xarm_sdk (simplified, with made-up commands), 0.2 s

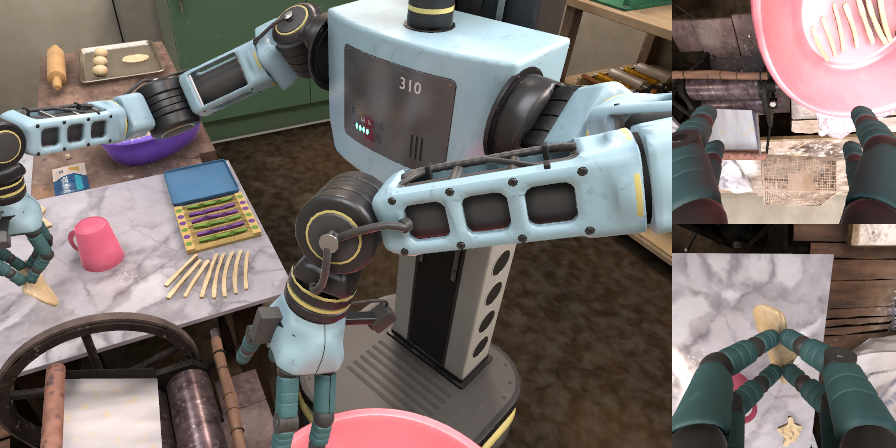R 583 -332 719, 14 -5 -99, 93 -34 15, 0, tips 18 -11 131, 19 4 132, -19 6 132, -19 -10 132. L 471 172 800, 31 -13 -94, 38 92 0, 112, tips 19 66 131, 19 -66 131, -19 -66 131, -19 66 131. Base. Camera 633 437 1259, -54 -58 -61, -73 68 -1
right.set_servo_cartesian([583.3, -331.6, 719.2, 171.6, -0.1, 69.8])
right.set_gripper_position(0)
right.move_thumb(18.5, -11.2, 131.3)
right.move_index(18.6, 3.6, 132.0)
right.move_middle(-18.6, 5.9, 131.7)
right.move_ring(-18.6, -9.8, 131.5)
left.set_servo_cartesian([470.7, 171.6, 800.4, 179.9, 19.8, 157.6])
left.set_gripper_position(850)
left.move_thumb(18.6, 66.0, 131.1)
left.move_index(18.6, -66.1, 131.0)
left.move_middle(-18.6, -66.1, 131.0)
left.move_ring(-18.6, 66.0, 131.1)
base.move(0.0, 0.0, 0.0)

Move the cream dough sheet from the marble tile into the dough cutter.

right.set_servo_cartesian([582.9, -328.7, 725.3, 171.5, 0.0, 69.8])
right.move_thumb(18.5, -5.8, 129.4)
right.move_index(18.6, -4.7, 128.4)
right.move_middle(-18.6, -1.9, 128.1)
right.move_ring(-18.6, -2.1, 128.6)
left.set_servo_cartesian([470.7, 171.9, 800.3, 179.9, 19.8, 157.5])
